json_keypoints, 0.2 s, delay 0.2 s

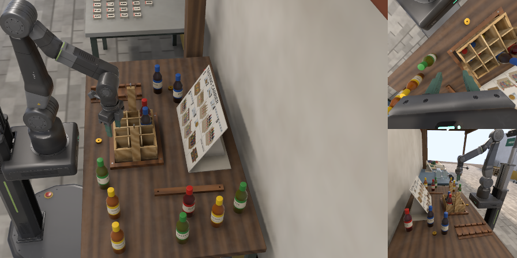R 347 -108 246, 1 1 -100, 55 83 2, 50. Base. Camera 438 -1366 1500, 13 69 -71, 99 -14 4
{"arm": {"points": [345.8, -109.9, 365.8, 327.6, -137.5, 245.3, 366.4, -79.3, 246.4]}, "base": [0.0, 0.0, 0.000]}

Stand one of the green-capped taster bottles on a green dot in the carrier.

{"arm": {"points": [293.5, -181.9, 358.1, 274.6, -210.7, 237.9, 313.4, -152.5, 238.2]}, "base": [0.1, 0.0, 0.000]}
